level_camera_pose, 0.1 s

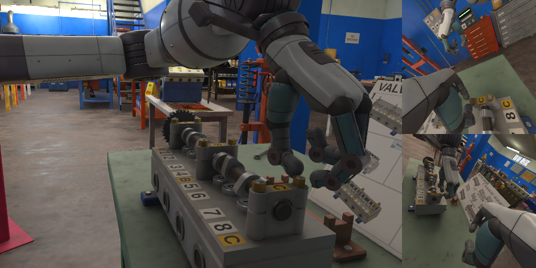R 218 76 133, -1 100 0, 43 0 90, 10, tips 24 37 133, 26 80 135, 9 54 92. L 128 135 357, 0 100 1, -61 -1 79, 4, tips 24 -41 133, 26 -75 135, 9 -55 93. Base. Camera 297, 1 23 97, 100 -4 0
R555519283499600500543500590010t500500500i500500500m500500500 L532534339500600501439499579004t500500500i500500500m500500500 B500500500

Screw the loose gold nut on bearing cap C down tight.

L532534340500600501439499579003m500500499
